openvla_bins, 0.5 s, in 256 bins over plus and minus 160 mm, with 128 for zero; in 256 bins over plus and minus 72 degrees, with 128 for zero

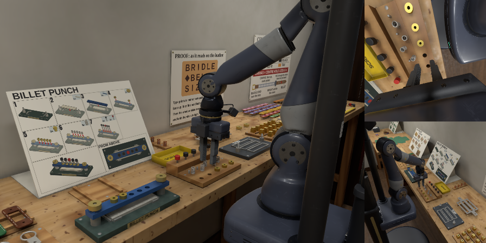R 78 111 925, -4 97 25, 74 19 -64, 26. Base. Camera 413, 3 -97 -26

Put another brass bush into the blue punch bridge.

153 134 156 128 128 128 61 128 128 128
